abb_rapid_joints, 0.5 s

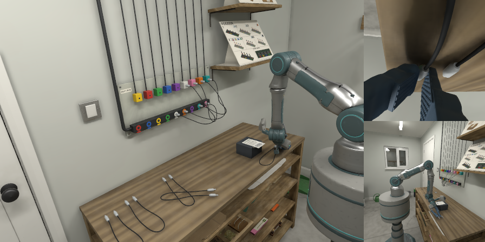R joints 22 57 125 55 -51 23, 427 -334 22, 15 -75 -64, 96 -3 26, 8. Torso joints 247. Base. Camera -28 973 716, 67 -66 -35, -72 -68 -9
MoveAbsJ [22.3,57.2,125.4,54.5,-51.5,22.9], vmax, fine, tool0;
g_MoveTo 8.5;
Set_torso [247.3];
Set_base [0.0,0.0,0.0];

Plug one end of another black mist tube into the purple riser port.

MoveAbsJ [21.1,49.6,129.2,58.3,-49.3,18.9], vmax, fine, tool0;
g_MoveTo 0.0;
Set_base [0.2,0.0,0.0];
